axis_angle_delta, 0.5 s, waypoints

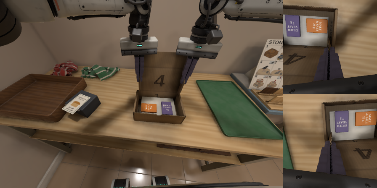R 482 -214 193, -2 0 -100, 34 94 0, 2. L 510 -13 192, -2 0 -100, -7 100 0, 2. Base. Head -3 46. Camera 151 -4 459, 69 -4 -72, -5 -100 0

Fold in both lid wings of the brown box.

right position: -0.2 -0.7 0.0; rotation: 0.00 0.00 1.00 9.5; gripper: 4.2
left position: 0.0 0.7 0.0; rotation: 0.00 0.00 -1.00 9.3; gripper: 4.2
base: 0.0 0.0 0.0
